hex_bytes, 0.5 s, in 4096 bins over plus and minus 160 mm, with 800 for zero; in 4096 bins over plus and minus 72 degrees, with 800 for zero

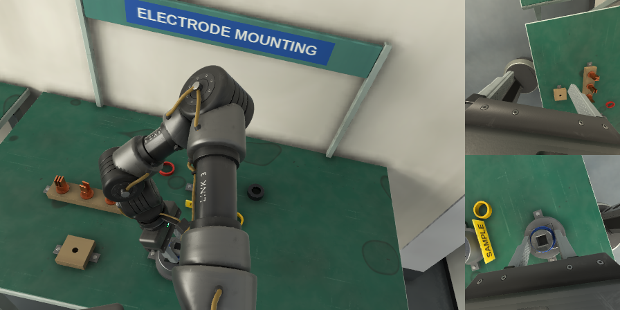R -23 826 384, 41 91 -11, -26 0 -97, 48. L -512 641 356, 0 100 0, 53 0 85, 110. Camera 903, 11 76 64, 99 -14 0

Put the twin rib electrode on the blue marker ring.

8208057BB8008088045D8800800800800800800000
